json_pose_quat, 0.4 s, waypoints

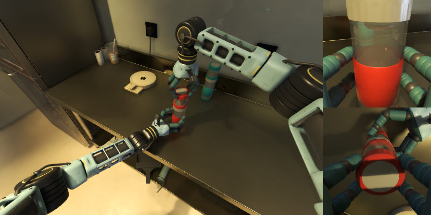R 565 -130 221, 1 0 -100, -9 100 0, 40, tips 19 -24 130, 19 32 131, -19 33 131, -19 -25 131. L 565 -122 73, 56 -83 1, -83 -56 -1, 50, tips 19 34 131, 19 -32 130, -19 -32 130, -19 34 130. Base. Camera 134 -8 588, 69 -6 -72, -9 -100 0
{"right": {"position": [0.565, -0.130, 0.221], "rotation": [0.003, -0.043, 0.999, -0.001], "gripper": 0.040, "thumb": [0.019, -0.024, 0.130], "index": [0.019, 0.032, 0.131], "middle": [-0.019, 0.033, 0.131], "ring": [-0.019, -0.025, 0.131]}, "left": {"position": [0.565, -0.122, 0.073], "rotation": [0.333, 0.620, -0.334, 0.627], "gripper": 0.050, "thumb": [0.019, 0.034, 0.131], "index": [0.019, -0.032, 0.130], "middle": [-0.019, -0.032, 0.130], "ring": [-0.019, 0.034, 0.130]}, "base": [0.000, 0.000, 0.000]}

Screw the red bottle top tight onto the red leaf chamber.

{"right": {"position": [0.564, -0.129, 0.222], "rotation": [0.003, 0.185, 0.983, -0.002], "gripper": 0.025, "thumb": [0.018, 0.003, 0.118], "index": [0.019, -0.012, 0.111], "middle": [-0.019, -0.010, 0.112], "ring": [-0.019, 0.015, 0.109]}, "left": {"position": [0.566, -0.122, 0.071], "rotation": [0.331, 0.623, -0.334, 0.625], "gripper": 0.035, "thumb": [0.019, 0.006, 0.123], "index": [0.018, 0.011, 0.109], "middle": [-0.018, 0.012, 0.109], "ring": [-0.020, -0.010, 0.111]}}
